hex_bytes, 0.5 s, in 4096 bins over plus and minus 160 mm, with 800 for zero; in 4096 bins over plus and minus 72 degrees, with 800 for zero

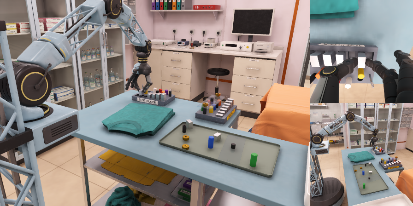R -84 457 1535, -5 100 3, -87 -6 49, 16, tips 0 -20 175, 30 96 176, 0 19 178, -30 95 176. Base. Camera 537, 0 34 94, 100 0 0

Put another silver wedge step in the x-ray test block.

7F77ED8E8800800800FDB800800800800800800800800800800800800800800800
